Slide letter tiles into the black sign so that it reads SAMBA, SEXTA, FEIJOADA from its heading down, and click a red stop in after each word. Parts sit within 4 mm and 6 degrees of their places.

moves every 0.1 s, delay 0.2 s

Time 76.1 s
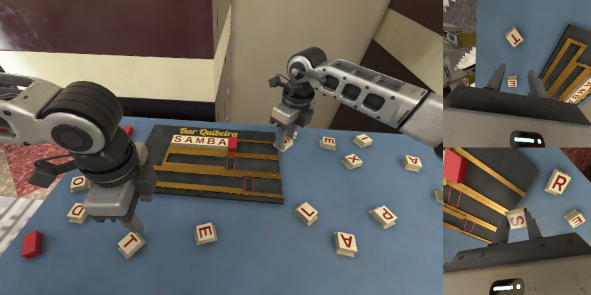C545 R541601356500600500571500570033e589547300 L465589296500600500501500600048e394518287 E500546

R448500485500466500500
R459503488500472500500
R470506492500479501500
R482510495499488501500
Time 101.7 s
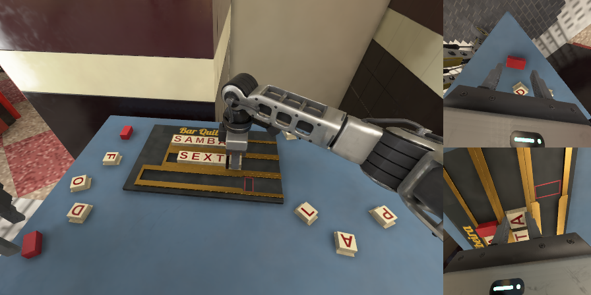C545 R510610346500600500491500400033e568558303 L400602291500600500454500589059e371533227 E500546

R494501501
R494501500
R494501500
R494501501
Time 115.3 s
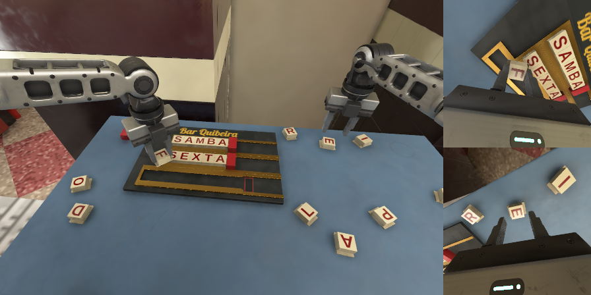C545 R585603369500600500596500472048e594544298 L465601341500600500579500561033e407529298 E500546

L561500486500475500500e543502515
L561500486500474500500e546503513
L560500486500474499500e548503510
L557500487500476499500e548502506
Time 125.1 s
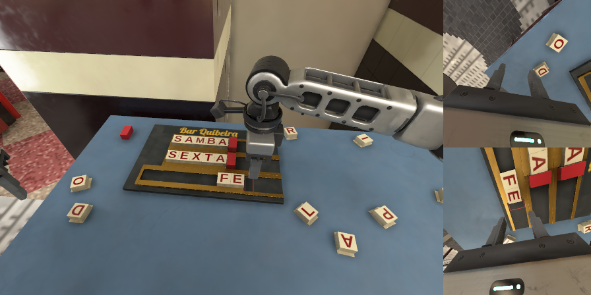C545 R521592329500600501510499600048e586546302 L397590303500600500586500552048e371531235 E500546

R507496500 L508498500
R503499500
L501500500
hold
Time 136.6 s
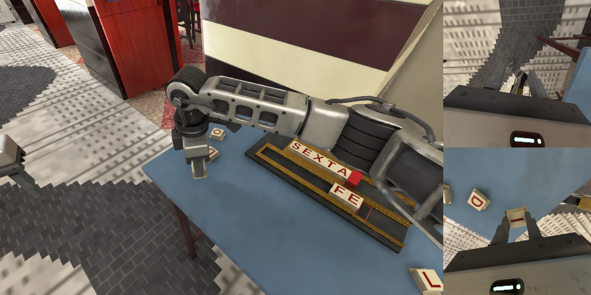C545 R486601332500600500520500402033e553550306 L404589303500600500585500552048e371530239 E500546

hold
B500500498
B501500491
B502500481
B503500471
L501500501 B503500461
R501500500 B504500452
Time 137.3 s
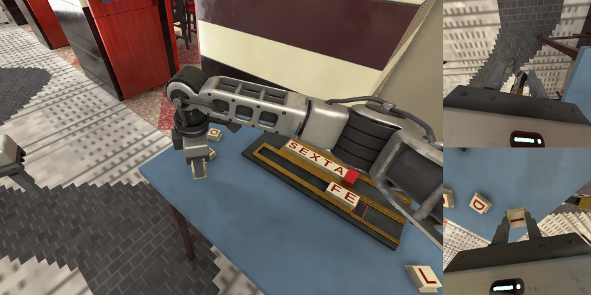C545 R486601332500600500520500402033e554550306 L404589303500600500585500552048e371530239 E500546

B505500444
B506499436
L501500501 B506499430
R501500500 B506500425
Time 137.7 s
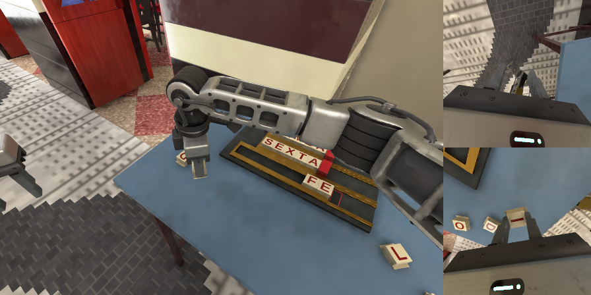C545 R486601332500600500520500402033e554550306 L404589303500600500585500552048e371530239 E500546

B507500422
B507500420
B507499419
B507499419
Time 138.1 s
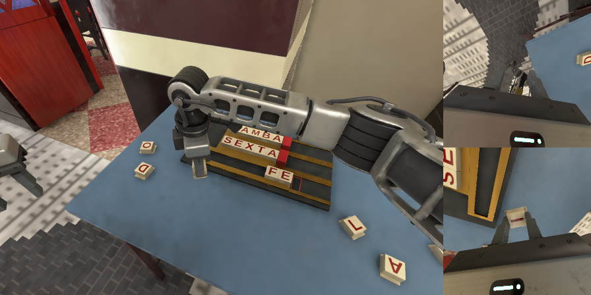C545 R487601332500600500520500402033e554550306 L404589303500600500585500552048e371530239 E500546

B507499422
B507500425
B506500430
R500500500500500499500 B506500435
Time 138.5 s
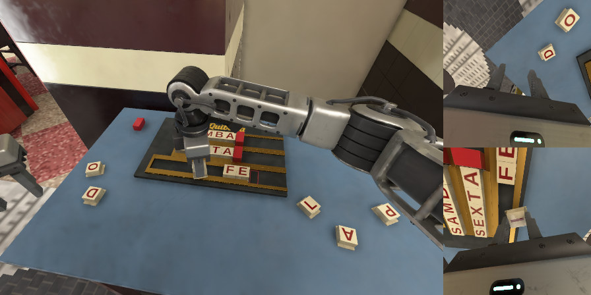C545 R486601332500600500520500402033e554550306 L404589303500600500585500552048e371530239 E500546

B505499443
B504500451
L499500499 B503500460
R499499499 B503500469
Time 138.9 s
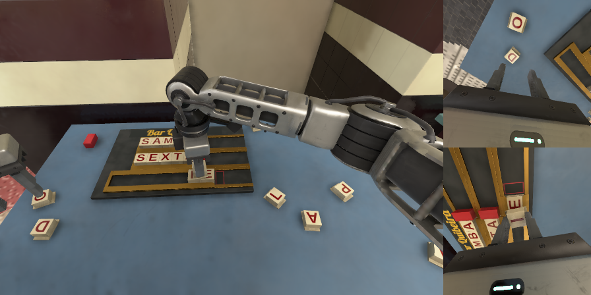C545 R486601332500600500520500402033e554550306 L404589303500600500585500552048e371530239 E500546

B502500479
R499500500 B501500490
L499500499
hold
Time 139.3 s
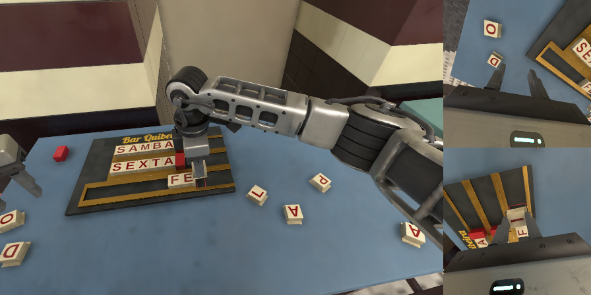C545 R486601332500600500520500402033e553550306 L404589303500600500585500552048e371530239 E500546

hold
hold
R504503499500501500500
R507506498500502500500
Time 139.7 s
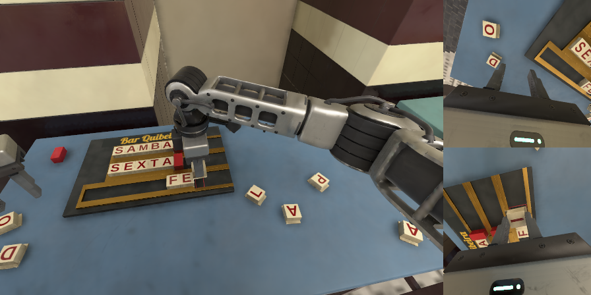C545 R486601332501600500520500402033e553550306 L404589303500600500585500552048e371530239 E500546

R507506499
R504505500500501500500
R501507500
R500510500
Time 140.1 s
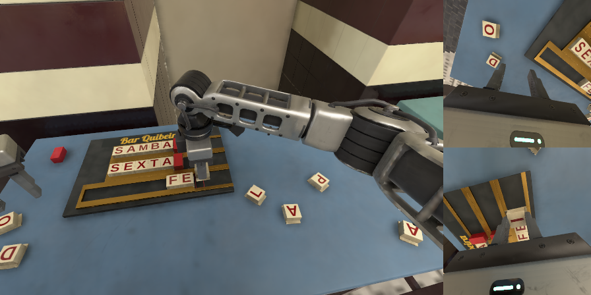C545 R488602332501600500519500402033e555551306 L404589303500600500585500552048e371530239 E500546

R500511500
R500510499
R500507500
R500504500
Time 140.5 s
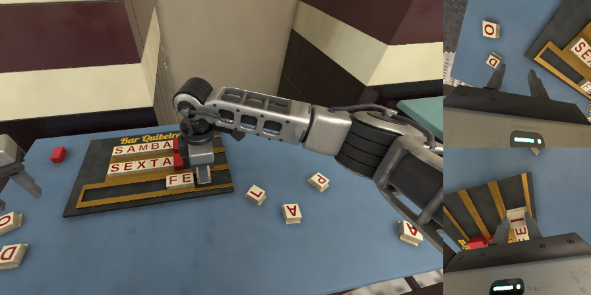C545 R489606332501600500518500402033e556553306 L404589303500600500585500552048e371530239 E500546

hold
hold
hold
hold
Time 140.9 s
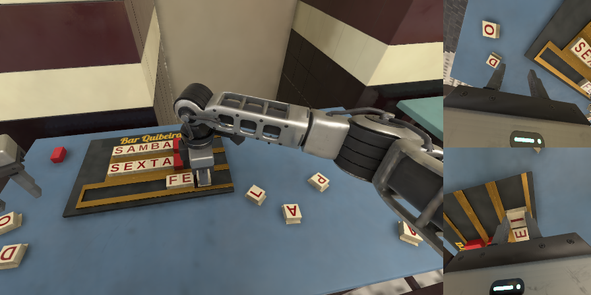C545 R489608332501600500518500402033e556554305 L404589303500600500585500552048e371530239 E500546

hold
R500502501
R500503501
R500505500
R500506500
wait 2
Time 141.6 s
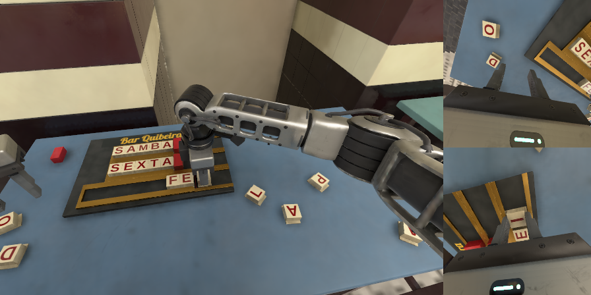C545 R489609332501600500518500402033e555554305 L404589303500600500585500552048e371530239 E500546

hold
R498501500
R496501499
R494501499
R494501499500501500500
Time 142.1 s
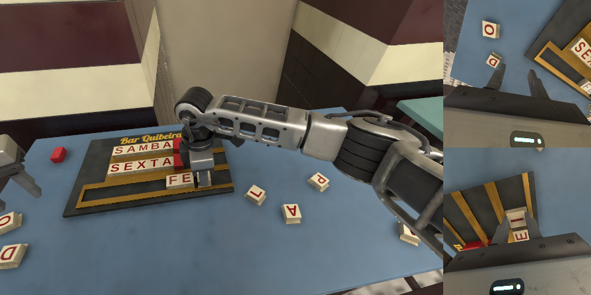C545 R488610332501600500518500402033e555555305 L404589303500600500585500552048e371530239 E500546

R494501499
R494501499
R494501499
R494501499
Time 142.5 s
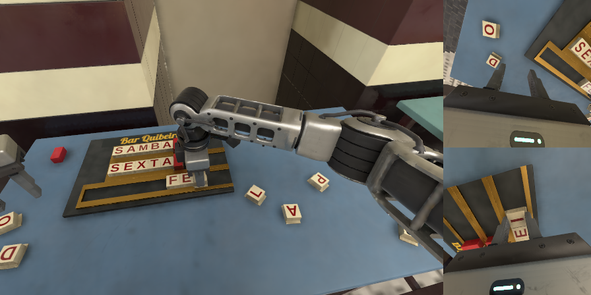C545 R486610332500600500517500402033e553555305 L404589303500600500585500552048e371530239 E500546

R494501499
R495501499
hold
hold
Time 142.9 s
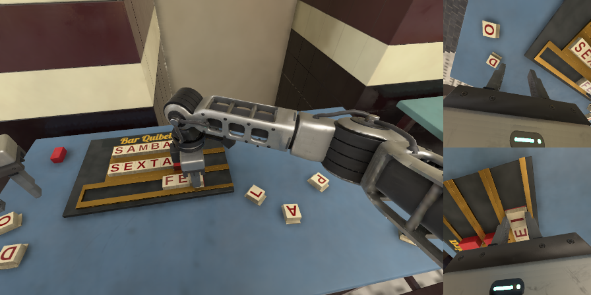C545 R484610331500600500517500402033e550554305 L404589303500600500585500552048e371530239 E500546

hold
R495501499
R491501498
R488501498
R489501498
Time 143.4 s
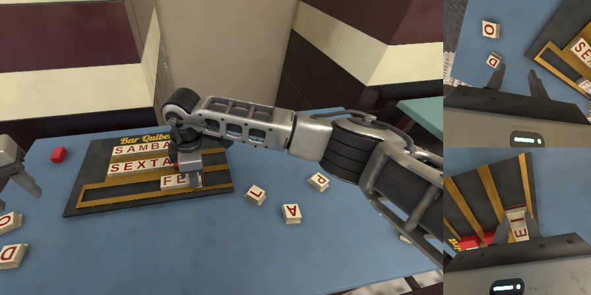C545 R482610331500600500517500402033e549554305 L404589303500600500585500552048e371530239 E500546

R493501499
R497501499500500500515
R499501500
hold
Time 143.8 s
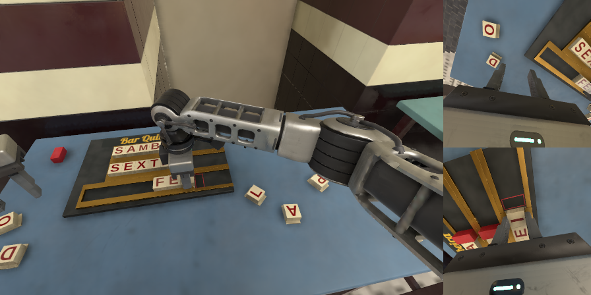C545 R478610330501600500517500402033e545554304 L404589303500600500585500552048e371530239 E500546

hold
R500498500 L497502500
R500491500 L482510501
R502483501500499500500 L465519501500499500500
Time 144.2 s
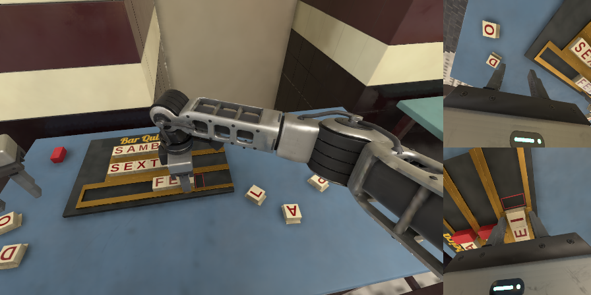C545 R478610330501600500517500402048e545554304 L404589303500600500586500552048e371530239 E500546

R511483502500497500500 L451527502
R523488505500494500500 L447530502500499500500
R539493508500490500500 L461522501
R551495511500487500500 L479511500
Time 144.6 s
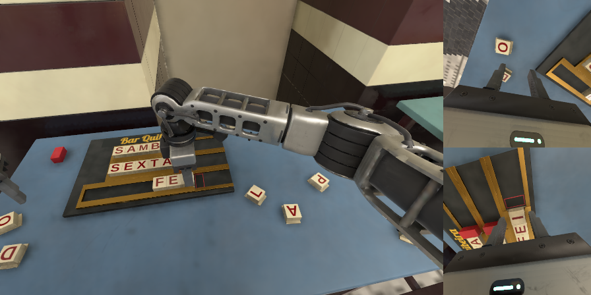C545 R481604331500600500520500402048e547552305 L388598303500600499585500553048e371531235 E500546

R559497512500485500500 L492504501501499501500
R562499512500484500500 L497502501
R562500512499483499500
R561500513499483499500
